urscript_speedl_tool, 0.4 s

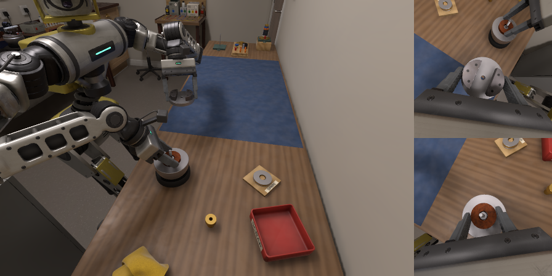R -101 419 405, 51 82 24, 42 0 -91, 55. L -83 343 617, 10 86 -50, -98 0 -20, 86. Base. Camera 502, 1 65 76, 100 -1 0

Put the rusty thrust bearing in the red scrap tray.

speedl(in_tool([0.049, 0.000, -0.071, 0.00, 0.00, 0.00]), a=5) # right
rq_move(150) # right
speedl(in_tool([0.000, 0.000, 0.000, 0.00, 0.00, 0.00]), a=5) # left
rq_move(78) # left
set_base([0.000, 0.000, 0.000])
